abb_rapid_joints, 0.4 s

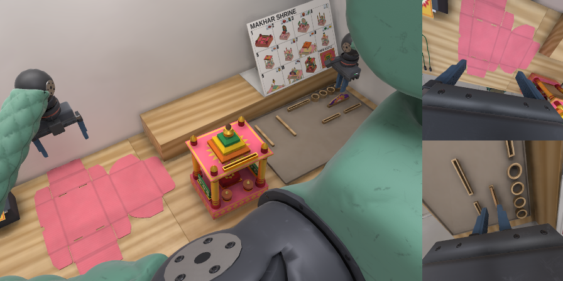R joints 45 72 -72 76 83 -62 -76, 663 -761 107, -1 0 -100, 98 -18 -1, 21. L joints 50 44 -51 97 63 -101 40, 809 301 318, 0 0 -100, 0 -100 0, 110. Torso joints 945. Base. Camera 7 294 1043, 57 -35 -74, -56 -83 -4
T_ROB_R: MoveAbsJ [44.5,72.4,-72.2,76.2,83.1,-61.8,-76.1], vmax, fine, tool0;
T_ROB_R: g_MoveTo 20.6;
T_ROB_L: MoveAbsJ [50.4,43.9,-50.8,96.5,63.2,-100.9,40.2], vmax, fine, tool0;
T_ROB_L: g_MoveTo 110.0;
Set_torso [945.0];
Set_base [0.0,0.0,0.0];

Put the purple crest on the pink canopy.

T_ROB_R: MoveAbsJ [44.0,70.8,-72.7,71.3,84.0,-59.7,-85.5], vmax, fine, tool0;
T_ROB_L: MoveAbsJ [50.4,44.0,-50.8,96.6,63.2,-100.9,40.2], vmax, fine, tool0;
